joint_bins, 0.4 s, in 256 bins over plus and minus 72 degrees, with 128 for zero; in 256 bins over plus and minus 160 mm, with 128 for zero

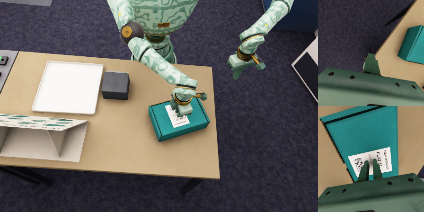R joints 67 -8 -62 36 78 -99 -28, 568 -11 846, 2 0 -100, 99 13 2, 12. L joints 76 55 -86 108 96 -94 91, 467 271 925, 15 2 -99, 13 -99 -1, 0. Torso joints 363. Base. Camera 971 -241 1745, -44 15 -88, 20 98 6

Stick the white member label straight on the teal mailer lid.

128 128 128 128 128 128 128 207 128 128 128 128 128 128 128 0 128 128 128 128
